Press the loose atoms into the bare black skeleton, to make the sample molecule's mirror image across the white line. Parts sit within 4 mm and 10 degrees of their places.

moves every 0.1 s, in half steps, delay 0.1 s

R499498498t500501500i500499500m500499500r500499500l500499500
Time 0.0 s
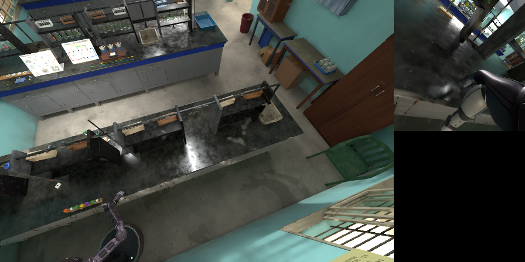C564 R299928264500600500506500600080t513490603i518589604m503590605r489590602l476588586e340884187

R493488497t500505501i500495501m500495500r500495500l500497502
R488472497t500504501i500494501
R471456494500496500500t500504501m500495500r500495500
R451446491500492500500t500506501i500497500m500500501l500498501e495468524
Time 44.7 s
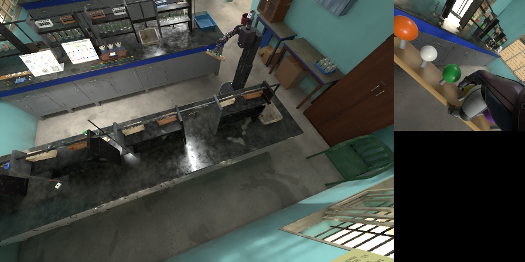C564 R576899783500600499441499420034t513517604i517563606m504564605r490563602l477558591e629866857

B543500500
B547500500
B552500500
B555500499
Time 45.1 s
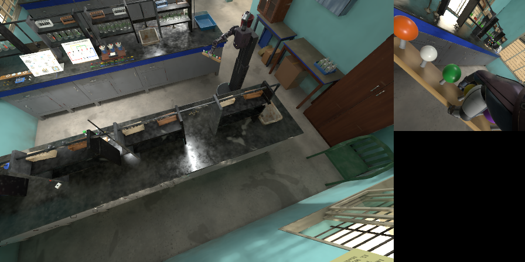C564 R559899777500600499441499420034t513517604i517563606m504564605r490563602l477558591e612866851

B558500499
B560500499
B562500500
B565500500
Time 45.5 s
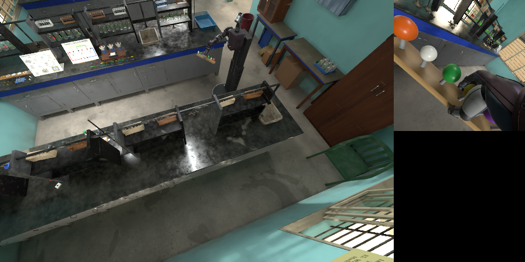C564 R536899770500600499440499420034t513517604i517563606m504564605r490563602l477558591e590866844

B568500500
B570500499
B572500499
B574500499
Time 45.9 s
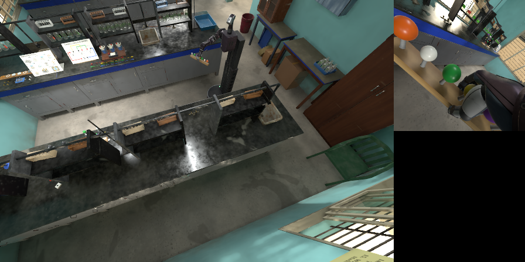C564 R510899760500600499440499420034t513517604i517563606m504564605r490563602l477558591e564866834

B576500500
B577500500
B577500499
B578500499
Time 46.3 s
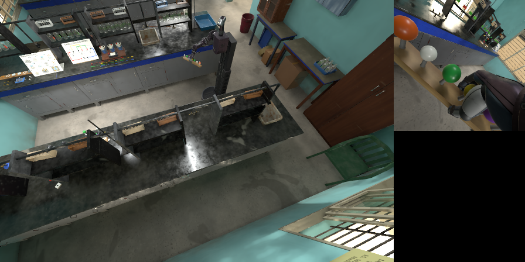C564 R480899750500600499440499420034t513517604i517563606m504564605r490563602l477558591e536866824

B578500499
B578500500
B579500500
B578500500
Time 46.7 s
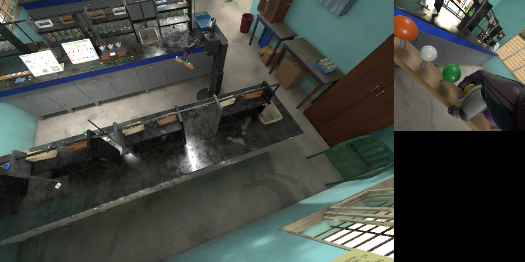C564 R450899740500600499440499420034t513517604i517563606m504564605r490563602l477558591e505866814

B577500499
B577500499
B575500499
B574500499
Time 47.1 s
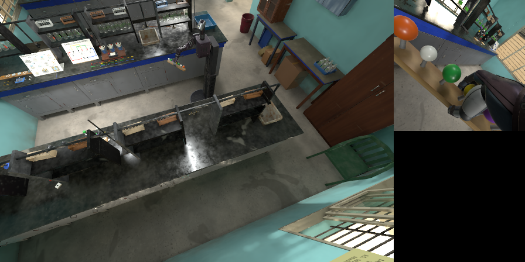C564 R420899729500600499440499420034t513517604i517563606m504564605r490563602l477558591e475866803

B574500499
B571500500
B568500500
B566500500
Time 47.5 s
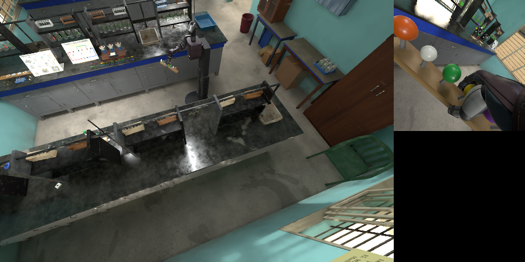C564 R392899720500600499440499420034t513517604i517563606m504564605r490563602l477558591e447866794

B564500499
B561500499
B559500499
B555500500
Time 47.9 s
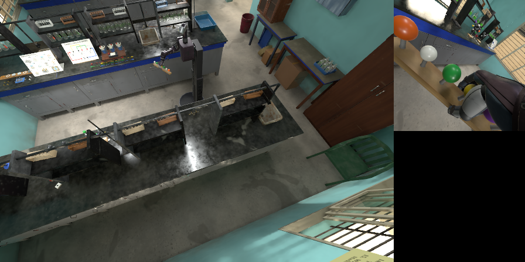C564 R368899712500600499440499420034t513517604i517563606m504564605r490563602l477558591e422866785

B552500500
B549500500
B545500500
B541500500
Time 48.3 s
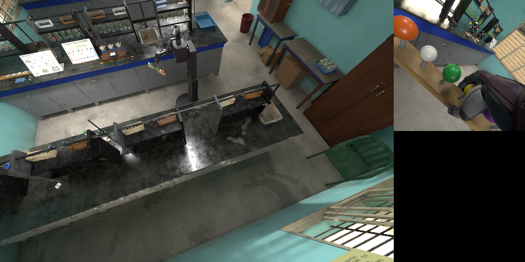C564 R348899705500600499440499420034t513517604i517563606m504564605r490563602l477558591e402866778

B537500499
B533500499
Rt501536486i501480495m499489497r499495499 B530500500
B524500500
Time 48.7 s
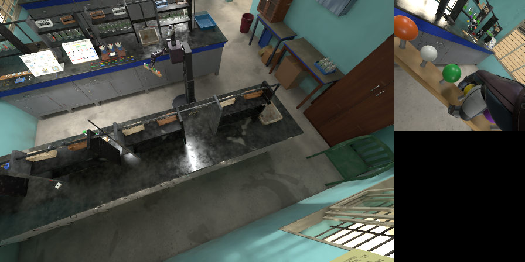C564 R334899700500600499440499420034t513517604i518563606m504564605r490563602l477558591e387866773

B520500500
B516500500
B512500500
B507500500
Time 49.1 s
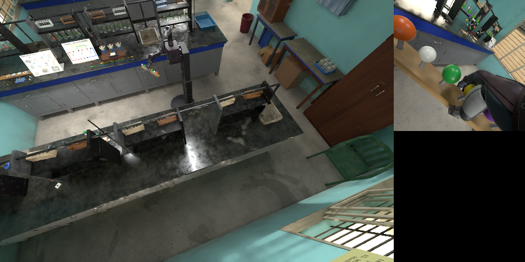C564 R326899698500600499440499420034t512517605i520563606m503564605r489564602l477558591e379866771

hold
B503500500
B506500500
B511500500
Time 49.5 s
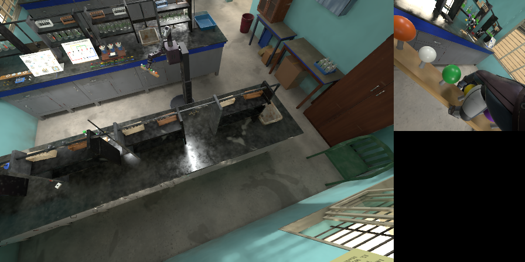C564 R325899697500600499440499420034t512517605i520563606m503564605r489564602l477558591e377866770

Rt503536486i498481495 B515500500
B520500500
B524499500
B529499500
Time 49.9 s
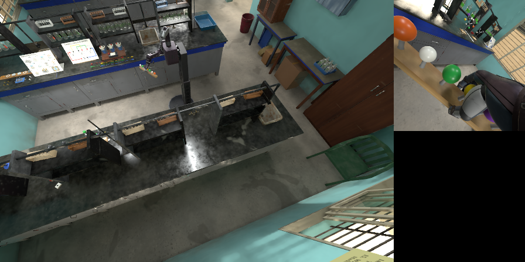C564 R319899695500600499440499420034t512517605i519563606m503564605r489564602l477558591e372866768

B533500500
B537501500
B541500500
B545500500
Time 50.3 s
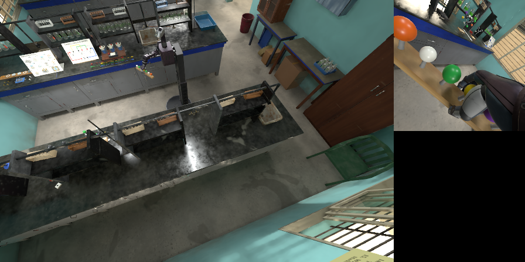C564 R306899691500600499440499420034t512517605i519563606m503564605r489564602l477558591e359866764

B548500500
Rt504536485i499480494m501488496 B551500500
B556500501
B559500501
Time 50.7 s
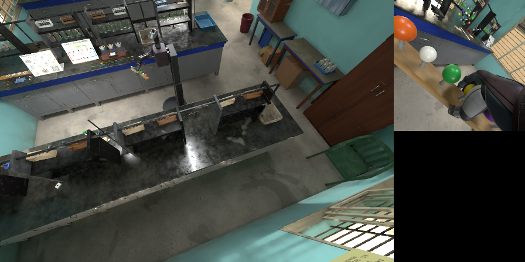C564 R287899684500600499440499420034t512517605i519563606m503564605r489564602l477558591e341866758

B561500500
B563500500
B566500500
B568500501
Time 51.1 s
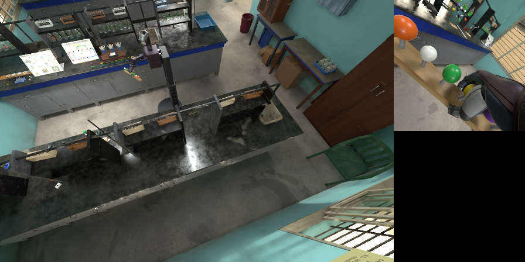C564 R262899676500600499440499420034t513517605i519563605m503564605r489564602l477558591e317866750

B571500500
B573500500
B575500500
B576500501
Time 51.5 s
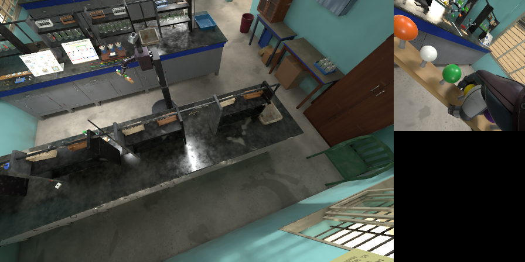C564 R235899666500600499440499420034t513517605i519563605m503564605r489564602l477558591e290866740

B577500501
B578500500
B578500500
B579500500
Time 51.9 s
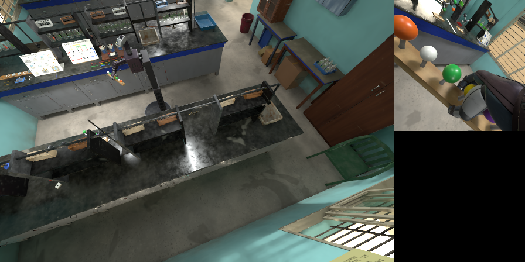C564 R205899656500600499440499420034t513517605i519563605m503564605r489564602l477558591e260866730

B578500501
Rr501494499 B579500500
B579500500
B579500500
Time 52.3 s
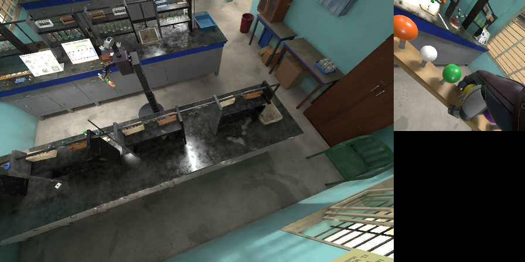C564 R174899646500600499440499420034t513517605i519563605m503564605r489564602l477558591e230866719

B577500501
B576500501
B574500500
B572500500
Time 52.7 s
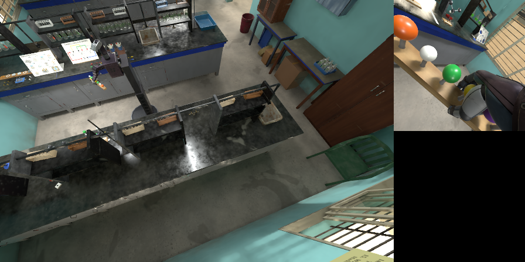C564 R144899635500600499440499420034t513517605i519563605m503563605r489564602l477558591e199866709

B570500500
B569500500
B566500500
B563500501
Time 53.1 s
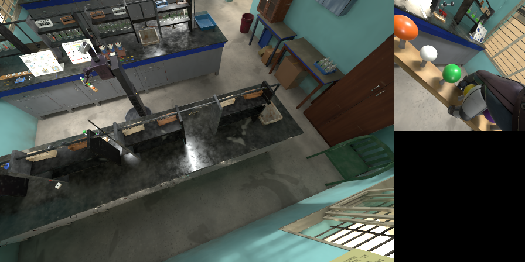C564 R117899626500600499440499420034t513517605i519563605m503563605r489564602l477558591e172866700

B560500501
B557500500
B554500500
B551500500
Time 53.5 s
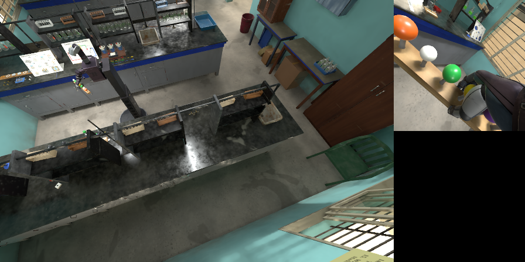C564 R094899618500600499440499420034t513517605i519563605m503563605r489564602l477558591e149866691

B547500500
B542500500
B539500500
B535500500
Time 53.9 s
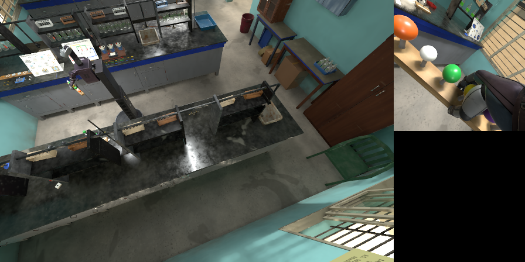C564 R077899611500600499440499420034t513517605i519563605m503563605r489564602l477558591e130866685

B531500500
B527500501
B523500500
B518500500
